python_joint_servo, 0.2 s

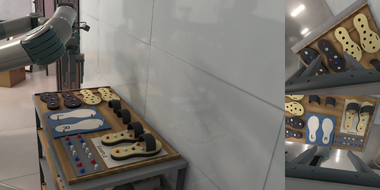R joints 123 53 -95 123 -62 98 -110, 452 -262 318, 0 0 -100, 0 -100 0, 128. L joints 100 37 -101 107 -84 83 -47, 583 177 122, 0 0 -100, 90 -43 0, 90. Torso joints 653. Base. Camera 173 -1457 726, 44 81 -38, 89 -45 7
right.servo_j([2.145, 0.932, -1.655, 2.138, -1.080, 1.703, -1.916])
right.gripper.move(0.128)
left.servo_j([1.740, 0.654, -1.765, 1.868, -1.474, 1.447, -0.817])
left.gripper.move(0.090)
torso.move(0.653)
base.move(0.000, 0.000, 0.000)

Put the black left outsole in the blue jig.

left.servo_j([1.705, 0.667, -1.783, 1.902, -1.512, 1.410, -0.592])
